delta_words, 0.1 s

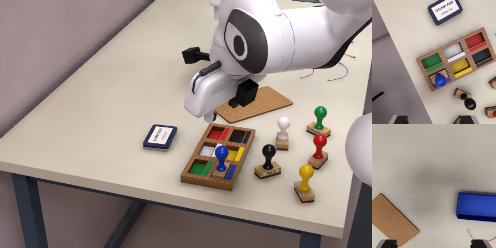R 83 542 1493, -8 100 -3, 20 5 98, 80. L 62 549 981, -15 97 19, 68 -3 73, 56. Camera 727, -1 51 86, 100 1 0

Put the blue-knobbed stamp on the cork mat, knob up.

R right 0 L right 18 down 46 away 8 tipaway 1 ccw 3 tipleft 3
